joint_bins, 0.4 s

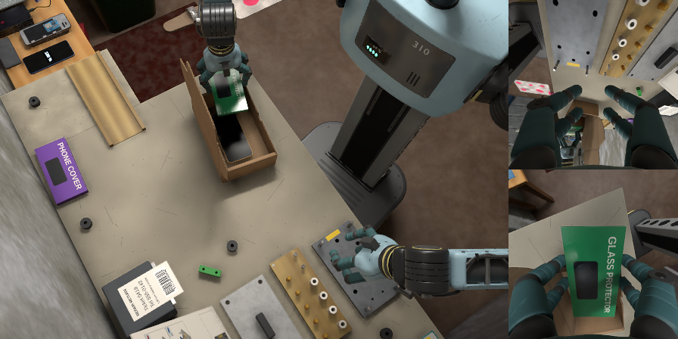R joints 105 92 -117 139 84 -84 -100, 303 -303 101, -6 2 -100, -84 54 6, 70, tips 19 -42 131, 19 44 131, -19 44 131, -19 -42 131. L joints 68 66 -65 111 104 -78 -138, 442 188 171, 0 -47 -88, 100 0 0, 30, tips 19 23 131, 19 -23 131, -19 -23 131, -19 23 131. Torso joints 703. Base. Camera 767 175 1114, -31 -24 -92, -70 71 5

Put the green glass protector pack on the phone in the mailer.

130 71 120 109 129 149 149 127 128 128 128 128 128 128 128 128 128 128 128 128 128 129 128 129 128 128 129 68 128 128 128 128 128 128 128 128 128 128 128 128 128 128 128 128
